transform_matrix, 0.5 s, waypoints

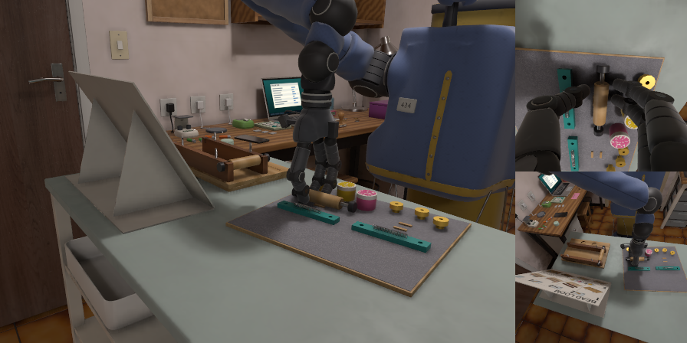R 673 50 32, 0 0 -100, -99 -16 0, 37, tips 0 -31 177, 15 29 178, -15 29 178. Base. Camera 1281 591 319, -62 -73 -29, -76 64 0
matrix: 0.160 -0.987 0.000 0.673 -0.987 -0.160 -0.003 0.050 0.003 0.000 -1.000 0.032; gripper: 0.037; thumb: 0.000 -0.031 0.177; index: 0.015 0.029 0.178; middle: -0.015 0.029 0.178
base: 0.000 0.000 0.000

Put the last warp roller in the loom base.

matrix: 0.160 -0.987 0.002 0.673 -0.987 -0.160 -0.002 0.050 0.002 -0.002 -1.000 0.032; gripper: 0.025; thumb: 0.000 -0.024 0.176; index: 0.015 0.024 0.177; middle: -0.015 0.024 0.178
